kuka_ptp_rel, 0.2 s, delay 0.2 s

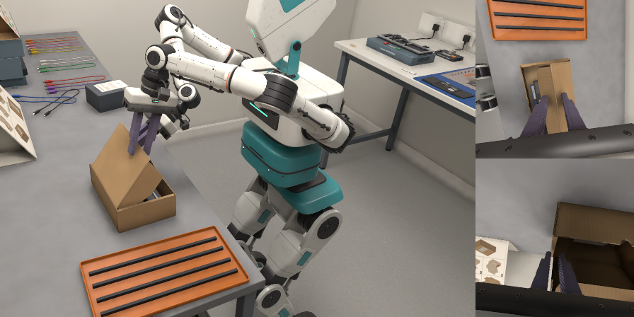R joints 128 26 -127 127 -134 67 115, 547 -112 981, 83 0 -55, 0 100 0, 18. L joints 126 9 -108 71 -66 84 -33, 548 31 1067, 26 0 -97, 97 0 26, 32. Torso joints 288. Base. Camera 886 1015 1708, -47 -70 -54, -85 51 8

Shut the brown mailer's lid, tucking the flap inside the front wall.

R: PTP_REL {A1 1.36, A2 1.78, A3 -0.72, A4 2.80, A5 -0.30, A6 0.44, A7 0.52}
L: PTP_REL {A1 -0.01, A2 -0.10, A3 0.02, A4 -0.16, A5 0.02, A6 0.07, A7 -0.05}
L: GRIP(29.5)
